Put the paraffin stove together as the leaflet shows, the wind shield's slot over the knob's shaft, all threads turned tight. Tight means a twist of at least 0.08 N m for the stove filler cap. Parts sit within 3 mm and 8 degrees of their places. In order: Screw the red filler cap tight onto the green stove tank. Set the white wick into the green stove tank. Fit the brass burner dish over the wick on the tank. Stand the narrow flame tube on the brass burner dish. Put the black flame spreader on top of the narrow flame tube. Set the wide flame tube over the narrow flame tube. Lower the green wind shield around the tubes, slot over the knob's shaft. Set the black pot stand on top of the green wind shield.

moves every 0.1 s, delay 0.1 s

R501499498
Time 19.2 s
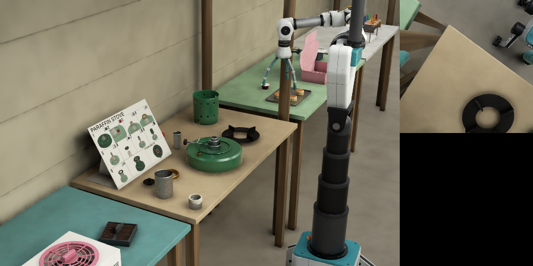C524 R604752978500600500458500409175t500404700i583548700m417548700e691666984

R500498498
Re502507500
Re503511499
R501498499e505516499
Re505520499
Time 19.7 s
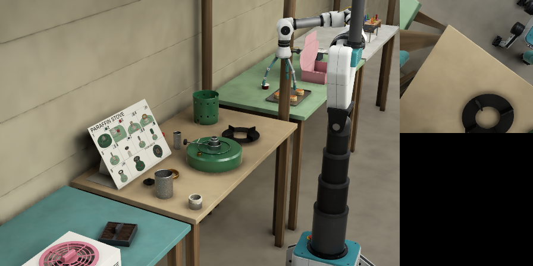C524 R603752978500600500459500409175t500404700i583548700m417548700e691667984

Re504522499
Re503524499
Re503526499
Re502527499
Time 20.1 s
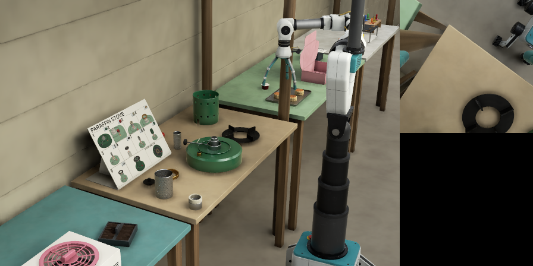C524 R604752979500600500459500409175t500404700i583548700m417548700e692673984

Re502527500
Re501526500
R500499498e501524500
Re501522500
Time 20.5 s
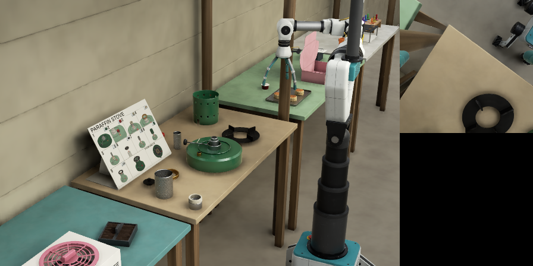C524 R604751979500600500459500409175t500404700i583548700m417548700e692681984

Re500520500
hold
Re502511500
hold
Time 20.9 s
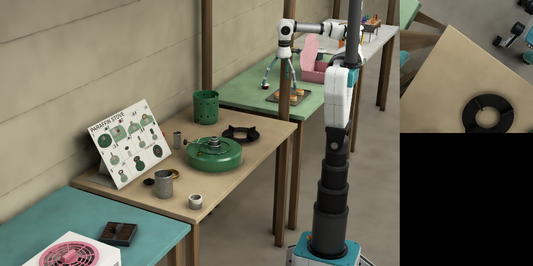C524 R603752978500600500459500409175t500404700i583548700m417548700e692687984

hold
hold
hold
B502501502
B509505509
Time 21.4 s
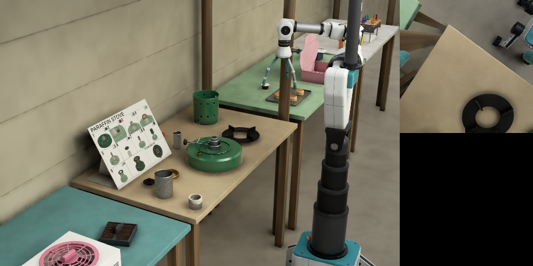C524 R604752978500600500459500409175t500404700i583548700m417548700e692688984

B520513521
B531521533
B541528544
B548533552
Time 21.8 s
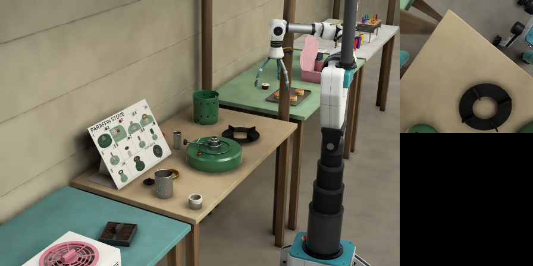C524 R589752976499600499464499407175t500404700i583548700m417548700e675687985

B553536556
B554536558
R501499499 B552534556
B546530551
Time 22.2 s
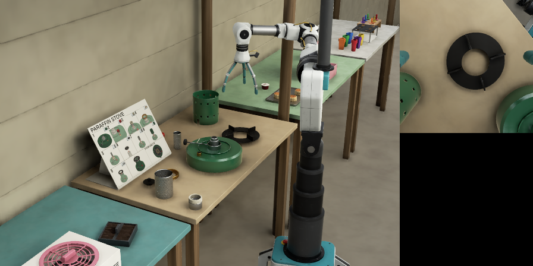C524 R543752958500600500479500402175t500404700i583548700m417548700e628686982

B539525542
B529519532
B518511519
hold
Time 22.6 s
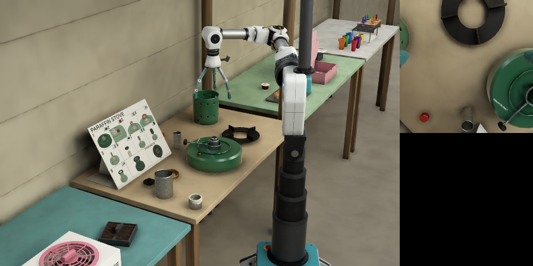C524 R510752940501600500491500400175t500404700i583548700m417548700e592688975

hold
hold
hold
hold
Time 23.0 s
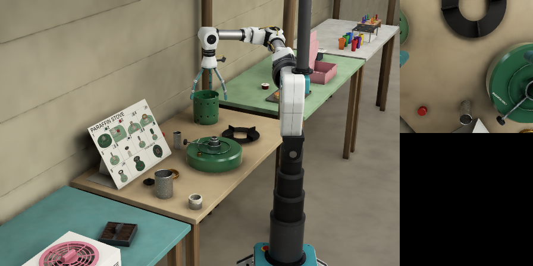C524 R508752940500600499492499400175t500404700i583548700m417548700e589689974

hold
hold
hold
hold
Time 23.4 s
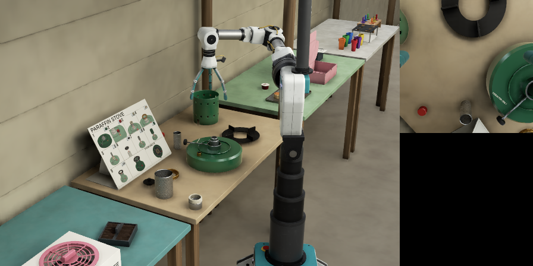C524 R507752939500600500492500400175t500404700i583548700m417548700e588688974

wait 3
R501499500
R501499501
R500499503499499500500
R500499504498498501500
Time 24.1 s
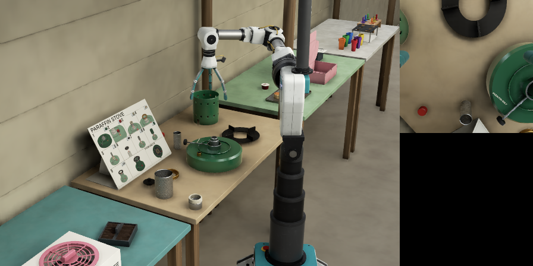C524 R507752939500600500492500400175t500404700i583548700m417548700e588688974

R500500506498498501500
R500500507497498501500
R499501508497497501500
R499501508497496501500
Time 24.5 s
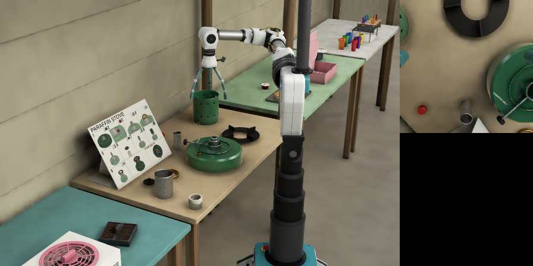C524 R507752942499600497495496400175t500404700i583548700m417548700e590691974

R498502509496496502500
R498503510496495502500
R497504509495495503500
R496505509495494503500
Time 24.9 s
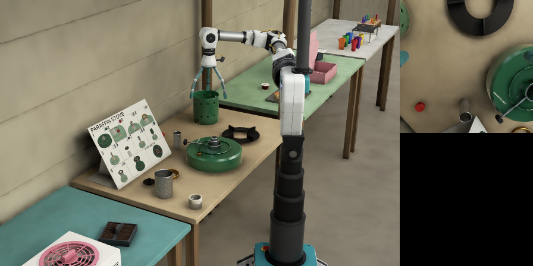C524 R506753945498600492500492400175t500404700i583548700m417548700e592694975

R495506508494493503500e506514500
R493507507494491503500
R492509505493490504500e503508500
R489509503493489504500
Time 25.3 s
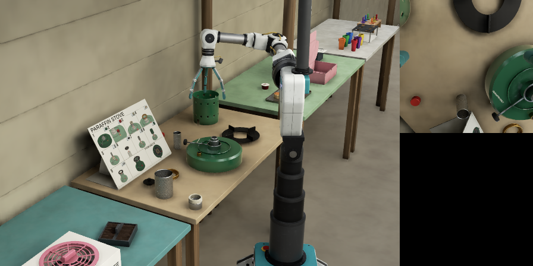C524 R504756947496599484509485402175t500404700i583548700m417548700e593698975

R488509501493488505500e499499500
R485509499493487505500e495490499
R483509497493486506500
R481509494494485507500
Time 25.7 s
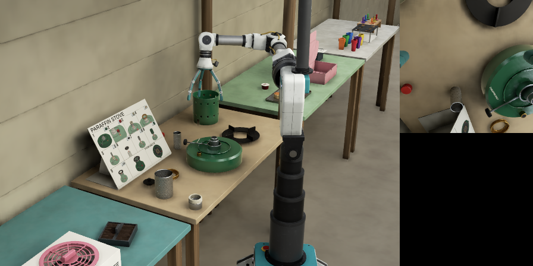C524 R499759948493597475524477406175t500404700i583548700m417548700e593697975

R479509491494484507500
R476507489495483507500
R474505487495482508500
R472503484496482508500
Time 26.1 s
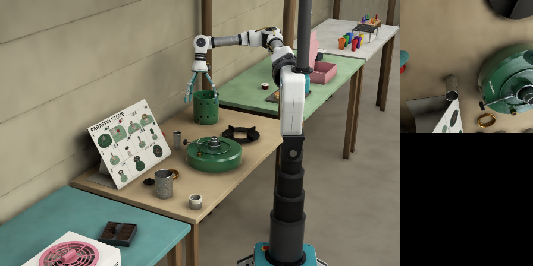C524 R491762945492594467543473414175t500404700i583548700m417548700e587689974

R471501483496481509500
R469499482497480509500
R469497481498480509500
R468495482500480509500
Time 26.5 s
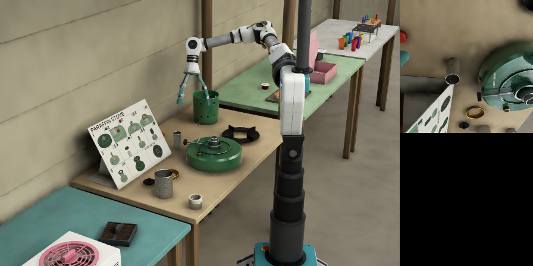C524 R481763939492592461564475427175t500404700i583548700m417548700e577682972

R469493483501479509500
R468492485502479509500
R469493489504479508500
R469494494505479507500
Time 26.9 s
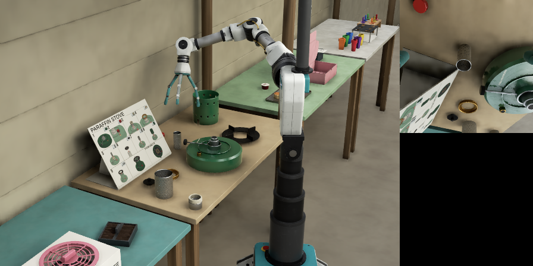C524 R470761934492591460582483445175t500404700i583548700m417548700e565676968

R470494499507479506500
R471493503509479506500
R472492508510480505500
R475491512511481504500
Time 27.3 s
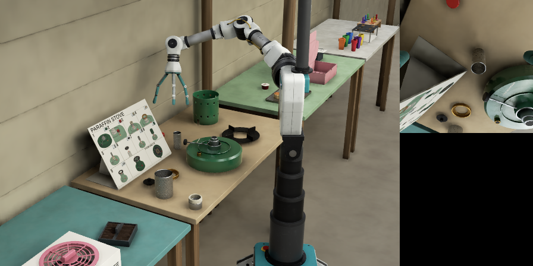C524 R459760935495594466594492466175t500404700i583548700m417548700e552673962

R476488515511482503500
R479486517512483503500
R481483518512484502500
R484481519512485502500
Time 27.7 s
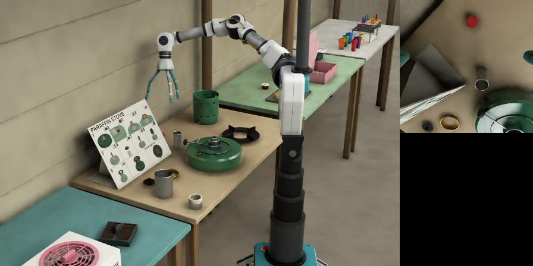C524 R451757941498597478599499486175t500404700i583548700m417548700e543670955

R487479519511487501500
R489479518510489501500
R491479518509490501500
R493480516509492500500
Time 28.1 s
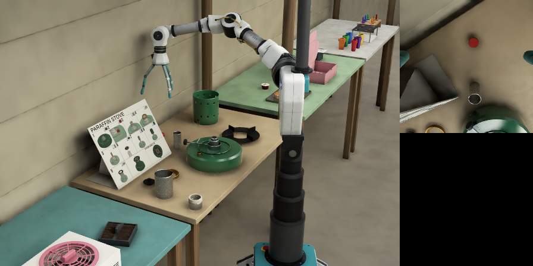C524 R446750949499599489600501501175t500404700i583548700m417548700e537666950

R495481514508493500500
R497483511506494500500
R498486509505496500500
R499489506503497500500
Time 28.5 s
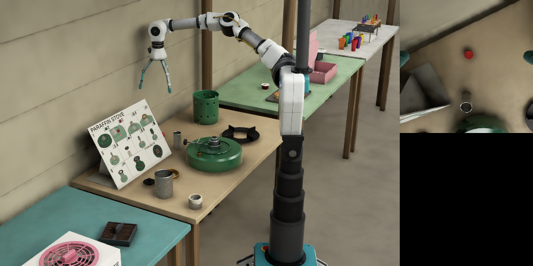C524 R444745954500600497600500510175t500404700i583548700m417548700e534664947

hold
R501496500501499500500
hold
hold
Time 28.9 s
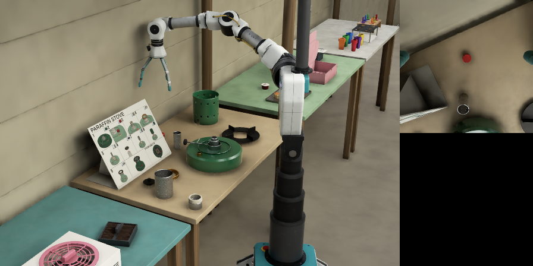C524 R444743956500600500599500512175t500404700i583548700m417548700e533663945

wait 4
R503498497
hold
R503497497
hold
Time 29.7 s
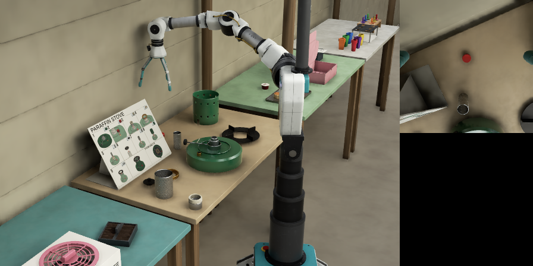C524 R444743956500600500599500512175t500404700i583548700m417548700e534663946

hold
hold
R501489499
R501481499
R501480498
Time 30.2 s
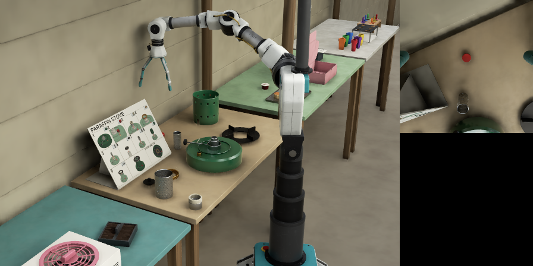C524 R444742955500600500599500512175t500404700i583548700m417548700e534662946

hold
R502495498
hold
hold
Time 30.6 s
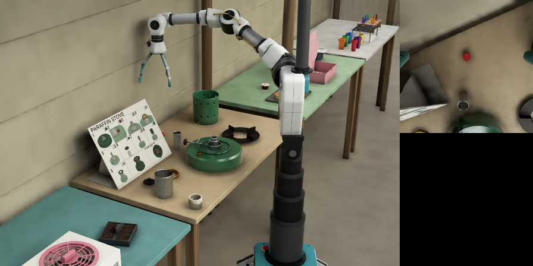C524 R444738955500600500599500512175t500404700i583548700m417548700e534661945

R515500501t500505500i495497500m505497500
R530501504t500511500i491495500m510495500
R548501507t500512500i490494500m510494500
R558501509t500511500i490495500m509495500
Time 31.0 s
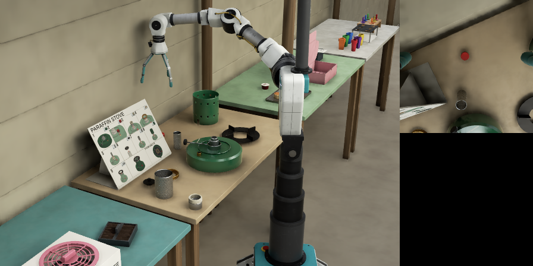C524 R447738956500600500599500512167t500410700i578545700m422545700e538659947

R563502510t500511500i490495500m509494500
R564503510t500511500i491495500m509494500e559509534
R564503510t500511500i491494500m509495500e559517533
R564503509t500511500i491494500m510495500
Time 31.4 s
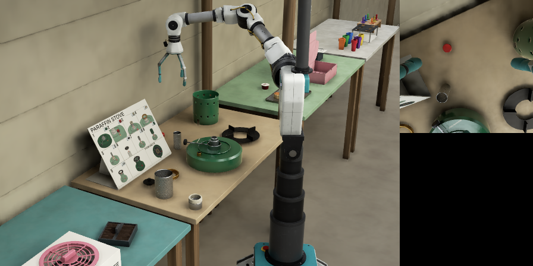C524 R467739960499600500599501512138t500425700i565538700m435537700e558658959

R564503510t500511500i490494500m510495500
R562503509t500511500i490495500m510494500
R554502508t500511500i490494500m510494500
R544502505t500511500i490494500m510494500
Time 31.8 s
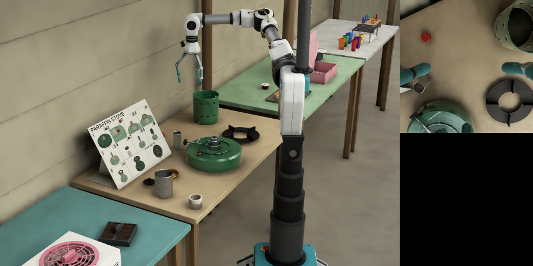C524 R488740963499600500599501512110t500439700i553531700m447531700e579667968

R527501502t500512500i490494500m510494500
R514500500t500512500i490494500m510494500
Rt500512500i490494500m510494500
Rt500512500i490494500m510494500
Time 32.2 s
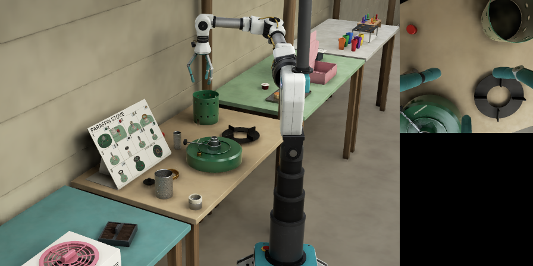C524 R500741965499600500599501512081t500454700i541524700m459524700e589677972

Rt500512500i489494500m511494500
Rt500511500i489494500m511494500
Rt500506500i495497500m505497500
R501499499t500501500
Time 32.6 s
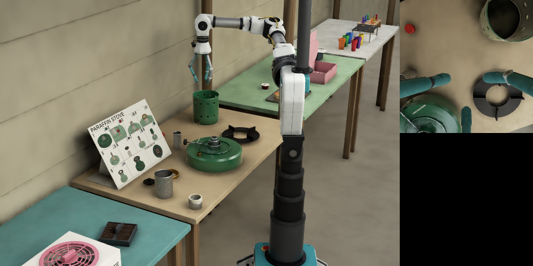C524 R500741965500600500599500512050t500470700i528516700m472516700e589676972

R502499501t500501500i498499500m502499500
R503501503500499500500
R504502505499498501500
R505504507499497501500e505509502
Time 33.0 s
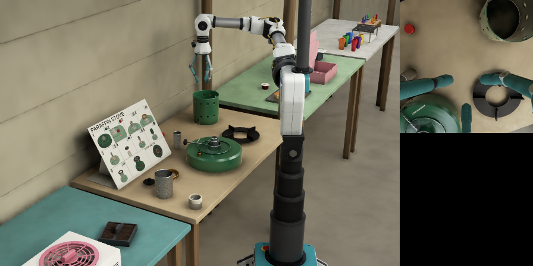C524 R500742965500600500599500512043t500473700i525514700m476514700e589677972

R506505509499496501500e506509502
R506507511499494501500e508510502
R507509512498493501500e508515503
R507512512497492501500e508517503
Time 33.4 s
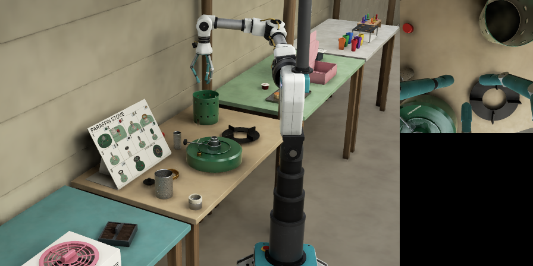C524 R501744969499600498599501517042t500473700i524514700m476514700e591680973

R506514512497491501500e507520503
R505517511497489501500e506523503
R504519510497488502500e505525503
R503521507496486502500e504523502
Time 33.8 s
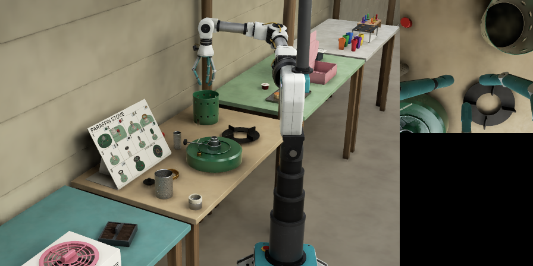C524 R503749973498600495596503527042t500473700i524514700m476514700e593686974

R500522505496485502500e501526502
R498524502497483502500e495526501
R494525499497481502500
R491525496497480503500e490529500
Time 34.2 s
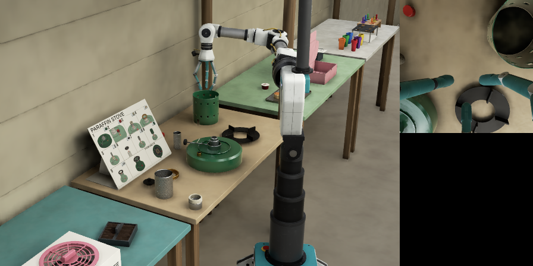C524 R503756975497599489590507542042t500473700i524514700m476514700e594694975

R488525492497478503500e486523500
R484522490497477503500e483515499
R481521487498475503500e478518498
R477519485498474504500e475518497
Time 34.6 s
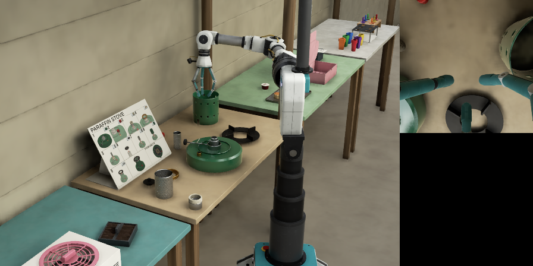C524 R500765973497599485577512563042t500473700i524514700m476514700e590702975

R475516484500474504500e474515496
R474513482500474504500e471513495
R473509482502474503500e470509494
R473505482502474503500e470505494
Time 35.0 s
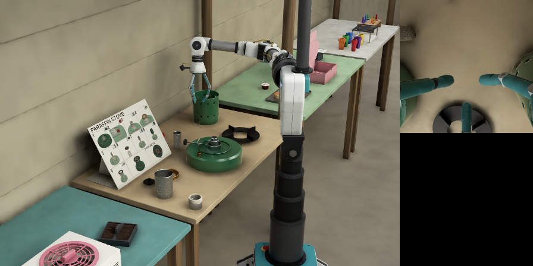C524 R491771969498599483554515583042t500473700i524514700m476514700e581708973

R473502483503475503500e470500494
R473498484504475503500e472496494
R474496486505476503500e471496493
R475493488505477503500e474493493
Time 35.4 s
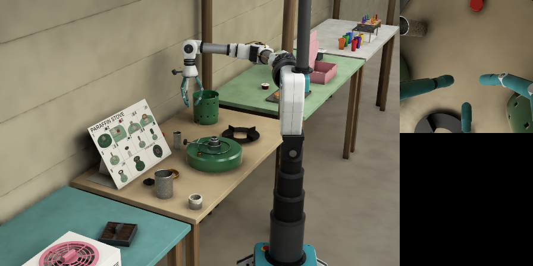C524 R482773963500599485527514595042t500473700i524514700m476514700e571708971

R478491490505479502500e476492493
R480490492505481502500e479489494
R482489493505483502500e480490494
R484488495506485502500e482491494
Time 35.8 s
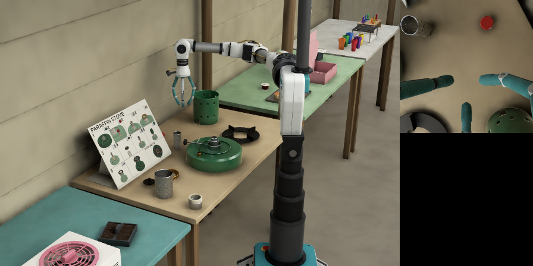C524 R474771960501600491501509600042t500473700i524514700m476514700e562706969

R486488496505487501500e484491494
R489489497505489501500e486492495
R491491497504491501500e488493496
R494493498503493501500e494494498
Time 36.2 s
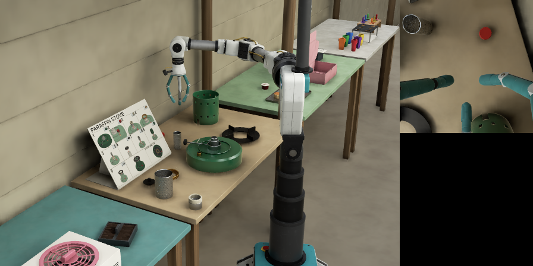C524 R468768960500600497485503599042t500473700i524514700m476514700e557702967

R496494499502495500500e496494498
Re495497498
hold
hold
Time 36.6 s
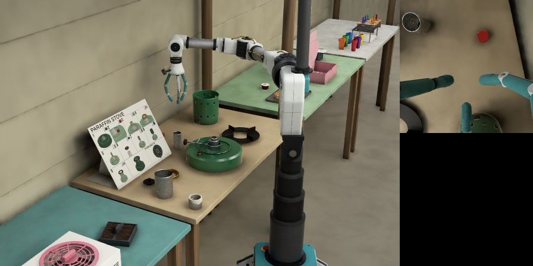C524 R466766960500600500478500598042t500473700i524514700m476514700e555700967

hold
R500498498500499501500
R495499497500495501500
R489501496500490500500
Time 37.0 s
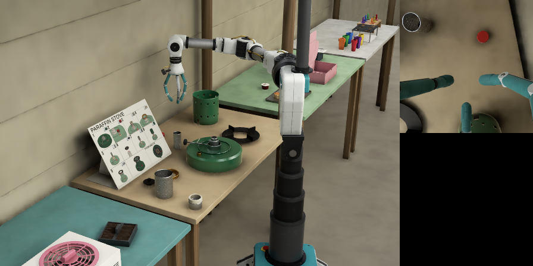C524 R466766960500600500477500597042t500473700i524514700m476514700e555700967

R482512495500485500500
R478524494500481500500
R477535493500478500500
R477540493501476501500
